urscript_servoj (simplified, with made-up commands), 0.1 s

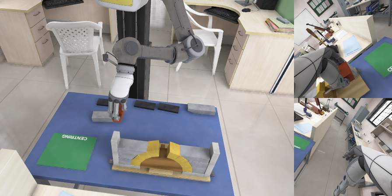R joints 44 106 -33 122 -93 60 -140, 489 -376 495, 0 0 -100, 100 0 0, 104, tips 9 -10 133, 25 112 135, 7 113 135, -11 113 131. L joints 27 42 -32 109 20 -84 56, 655 303 235, 0 0 -100, -98 -22 0, 42, tips 14 -21 134, 26 -79 136, 7 -79 135, -11 -46 60. Torso joints 906. Base. Camera 1141 606 799, -70 -27 -66, -39 92 4
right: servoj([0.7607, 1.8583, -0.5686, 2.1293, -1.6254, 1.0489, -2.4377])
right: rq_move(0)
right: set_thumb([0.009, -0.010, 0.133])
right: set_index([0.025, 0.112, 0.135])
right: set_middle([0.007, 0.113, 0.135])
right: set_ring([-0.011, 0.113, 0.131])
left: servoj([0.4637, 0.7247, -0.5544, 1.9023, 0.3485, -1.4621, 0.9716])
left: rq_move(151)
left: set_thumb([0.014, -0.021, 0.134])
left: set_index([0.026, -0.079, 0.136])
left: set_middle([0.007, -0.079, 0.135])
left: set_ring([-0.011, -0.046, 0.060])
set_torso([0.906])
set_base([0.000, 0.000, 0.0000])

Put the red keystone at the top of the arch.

left: servoj([0.4414, 0.8029, -0.4833, 1.8715, 0.4293, -1.4028, 0.9129])
left: rq_move(187)
left: set_thumb([0.016, -0.045, 0.128])
left: set_index([0.024, -0.068, 0.133])
left: set_middle([0.007, -0.067, 0.132])
set_base([0.000, 0.000, 0.0002])
